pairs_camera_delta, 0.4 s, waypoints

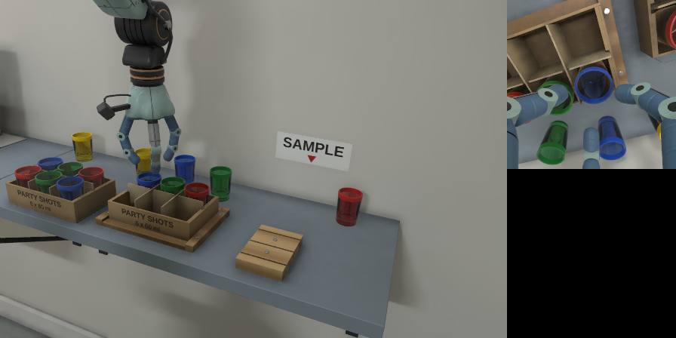R -197 -20 786, -5 91 42, -34 -41 85, 54, tips 0 -35 147, 30 17 147, -30 17 147. Base. Camera 405, 5 -92 -39

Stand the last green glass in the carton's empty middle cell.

position x=+77 y=-15 z=+20 rotation rx=+10.7 ry=+25.2 rz=+10.3 grip=+6 thumb thumb_x=+0 thumb_y=-3 thumb_z=+1 index index_x=+3 index_y=+2 index_z=+0 middle middle_x=-2 middle_y=+2 middle_z=+0 | base forward=+0 left=+0 turn_left=+0.0
